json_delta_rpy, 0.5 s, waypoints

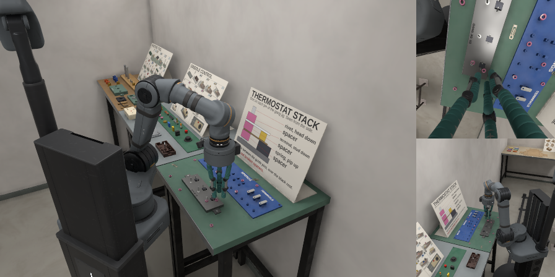R 229 -240 51, 0 0 -100, 90 44 0, 21. Base. Camera -506 -617 713, 76 43 -48, 49 -87 -1

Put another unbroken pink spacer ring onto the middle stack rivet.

{"arm": {"position": {"x": -1.5, "y": 0.4, "z": -4.4}, "rotation": {"roll": -0.1, "pitch": 0.0, "yaw": 11.7}}}
